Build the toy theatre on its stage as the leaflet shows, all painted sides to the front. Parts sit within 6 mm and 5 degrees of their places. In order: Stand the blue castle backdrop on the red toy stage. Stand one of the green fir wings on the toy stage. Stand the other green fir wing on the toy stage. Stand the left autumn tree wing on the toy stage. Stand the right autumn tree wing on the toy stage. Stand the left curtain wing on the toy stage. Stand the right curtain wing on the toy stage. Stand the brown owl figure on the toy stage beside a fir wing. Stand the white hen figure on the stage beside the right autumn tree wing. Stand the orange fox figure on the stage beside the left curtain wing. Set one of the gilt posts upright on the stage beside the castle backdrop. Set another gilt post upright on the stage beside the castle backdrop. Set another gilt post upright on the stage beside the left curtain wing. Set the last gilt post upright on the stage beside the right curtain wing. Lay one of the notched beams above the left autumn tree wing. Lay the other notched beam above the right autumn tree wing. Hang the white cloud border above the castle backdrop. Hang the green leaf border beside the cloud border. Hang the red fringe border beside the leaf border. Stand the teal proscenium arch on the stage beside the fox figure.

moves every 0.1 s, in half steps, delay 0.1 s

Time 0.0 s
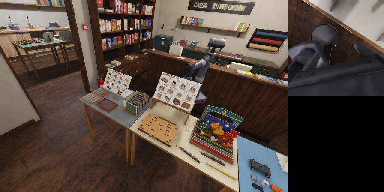C536 R637676550500600499403500474110e702598600

hold
E490501
E466505
E433510
E401515
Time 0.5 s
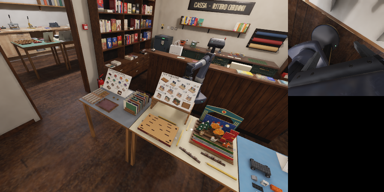C536 R637676550500600499403500474110e702598600

E379519
E371520
E380519
E405514
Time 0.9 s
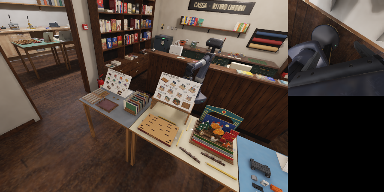C536 R637676550500600499404500474110e702598600

E440509
hold
hold
hold
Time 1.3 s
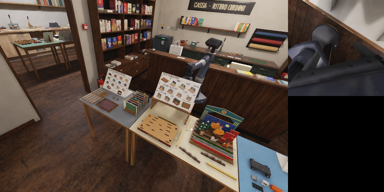C536 R637676550500600499404500474110e702598600

hold
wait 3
B497500494
B492499482
B485499468
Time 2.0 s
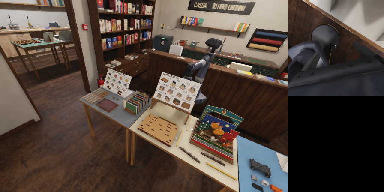C536 R636676551500600499403500474110e702598601

B479499454
B474498445
B471498436
B468499429
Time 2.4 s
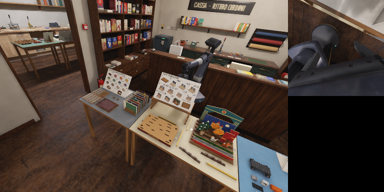C536 R627676567500600499401500487110e698598608

B467499427
B466499428
B468498432
B471498436
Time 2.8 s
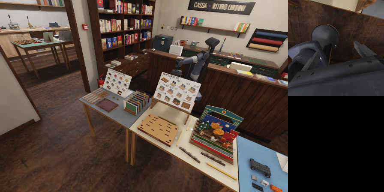C536 R615676596500600499400500509110e694598620

B475499445
B480499455
B486499468
B492499483
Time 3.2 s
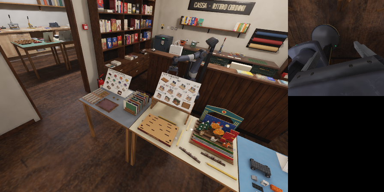C536 R611676621500600499403500526110e692598631

B497499492
B501496492
B502490484
B503484473
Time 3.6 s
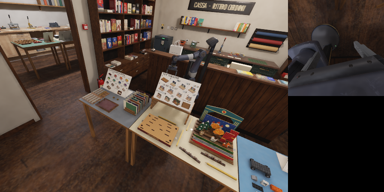C536 R609676626499600499405500530110e690598633

B503479463
B504475454
B504471447
B505466439
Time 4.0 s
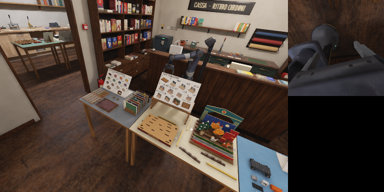C536 R599676636499600499408500540110e681598634

B505463434
B505461429
B505458424
B505456422
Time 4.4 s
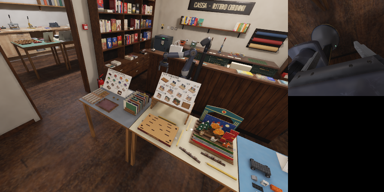C536 R583676657499600499418500557110e663598639

B505456421
B505456421
B505456421
B505458425
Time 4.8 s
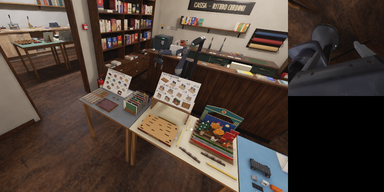C536 R570676687499600500434500575110e643598650

B505461428
B505463432
B505466439
B504470446
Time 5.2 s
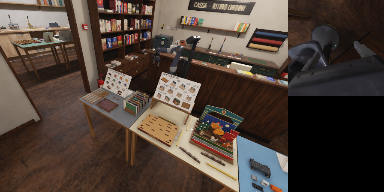C536 R564676716499600500452500588110e627598663

B504474453
B503479461
B502484472
B502489481
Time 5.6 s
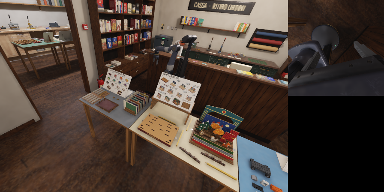C536 R564676735499600500466500594110e619598674

B501495491
B503498494
B510498488
B519496478
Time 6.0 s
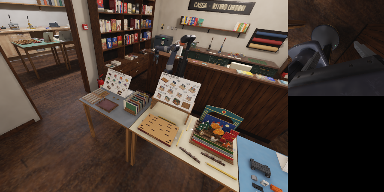C536 R564676740499600500470500595110e617598677

B528494468
B536491458
B543489449
B550486441
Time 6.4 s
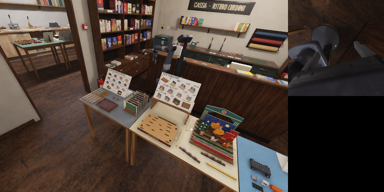C536 R557676746499600500481500598110e599598678

B556485434
B559484430
B562482426
B566481422
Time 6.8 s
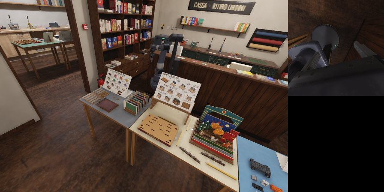C536 R546676757499600500498500600110e578598682

B567481421
B565481423
B564481423
B561483427
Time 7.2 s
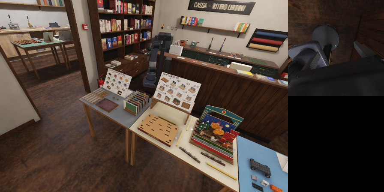C536 R534676775499600500522500598110e548598694

B556485433
B551486439
B544488447
B537490456
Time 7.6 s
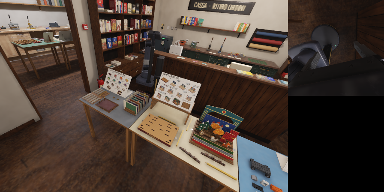C536 R528676792499600501542500591110e525598710

B530493465
B521495475
B512497486
hold
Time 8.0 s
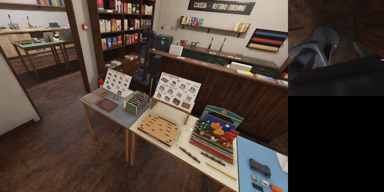C536 R527676802500600500551500586110e515598721

hold
hold
hold
hold
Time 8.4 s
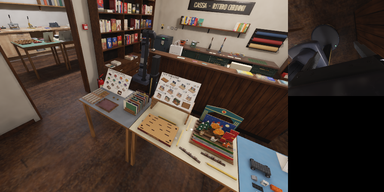C536 R527676803499600501552500585110e514598722

R500498500
R500486500e500488500
R500470500e500470500
R500458500e500458500
R500450500e499458498
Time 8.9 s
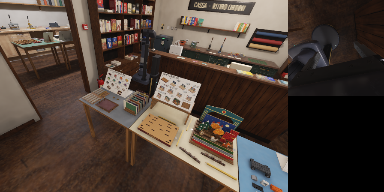C536 R527673803499600501552500585110e514595721

R500450500e499458498
R498456501e500458500
R498458501e501458502
R500458500e500458500
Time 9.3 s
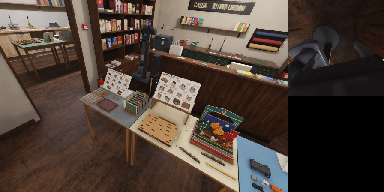C536 R527662803499600501552500585110e514585721

R500462500e501458502
R500472500e500458504
hold
hold
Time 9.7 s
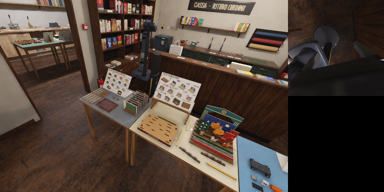C536 R527654803499600501552500585110e514576722

hold
hold
hold
E501500
E513501
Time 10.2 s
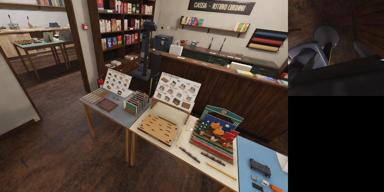C536 R527654803499600501552500585110e514575722

E536503
E565506
E595508
E621510
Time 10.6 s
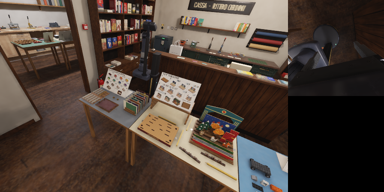C536 R527654803499600501552500585110e514575722

E641512
E655513
E662514
E660513
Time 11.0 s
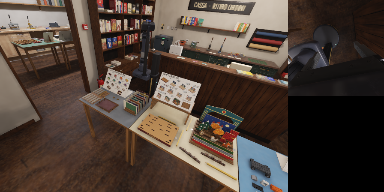C536 R527654803499600501552500585110e514575722

E650513
E632511
E608509
E579507
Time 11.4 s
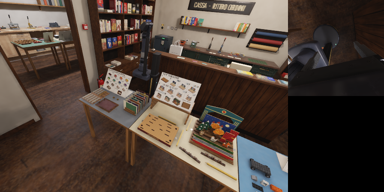C536 R527654803499600501552500585110e514575722

E547504
hold
hold
hold
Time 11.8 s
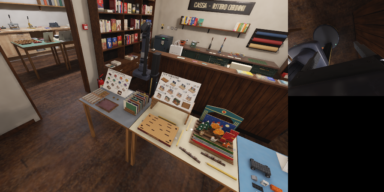C536 R527654803499600501552500585110e514575722

hold
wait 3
B503499504
B507496511
B513492520
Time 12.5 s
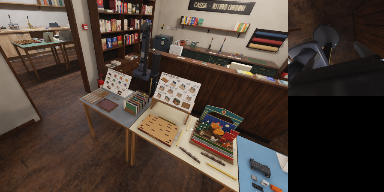C536 R527654803499600501552500586110e514575722

B518489529
B524487537
B529485545
B534482553
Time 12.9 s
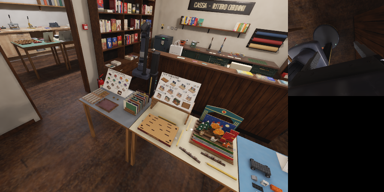C536 R515654810499600501544500590110e509575728

B537480559
B541479565
B545478569
B548476573
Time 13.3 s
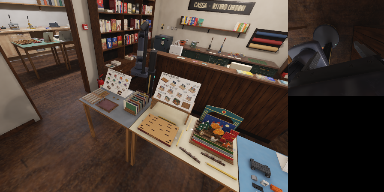C536 R490654822499600500528500596110e498575740

B551474578
B550474578
B552474581
B552474581
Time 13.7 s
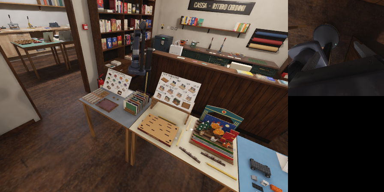C536 R453654831499600500505500600110e481575753

B553474581
B551475579
B548476575
B546477572
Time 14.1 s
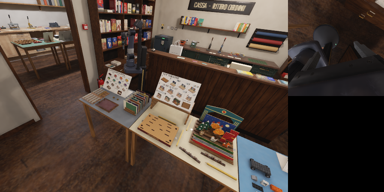C536 R414654830499600500480500598110e460575761

B544478568
B540479562
B536481556
B531484548
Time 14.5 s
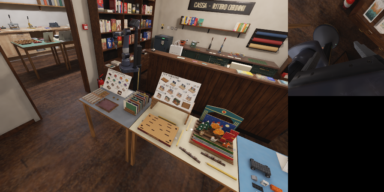C536 R382654822499600500460500592110e441575764

B527486542
B521488534
B515491525
B510494516
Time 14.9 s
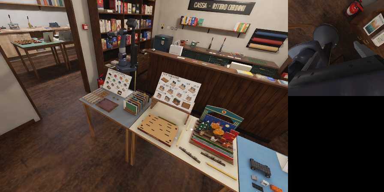C536 R363654813499600500449500586110e429575764

B505497508
B503497505
B506494508
B511489516
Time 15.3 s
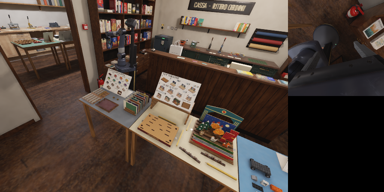C536 R358654811499600500446500584110e426575764

B516484524
B521480531
B527475538
B531471544
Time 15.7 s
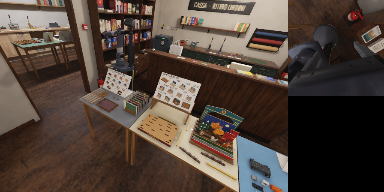C536 R347654808499600500440500580110e417575765

B535468550
B540464556
B543462561
B546459566
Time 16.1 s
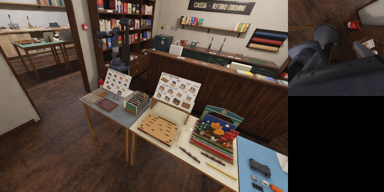C536 R323654797499600500429500570110e399575766

B548457568
B551455571
B553454573
B554452576
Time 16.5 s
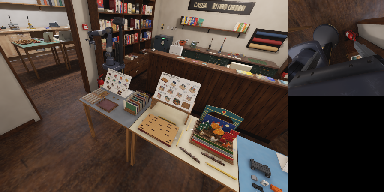C536 R293654778499600499416500554110e374575762

B554452576
B554453575
B553454574
B551456572
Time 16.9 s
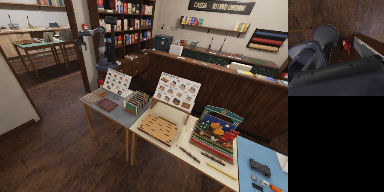C536 R264654748500600499406500533110e347575752

B550456571
B548458567
B544460562
B541462559
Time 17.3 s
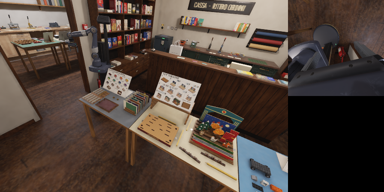C536 R244654712500600499400500510110e321575734

B538466554
B533470547
B529474541
B524478534
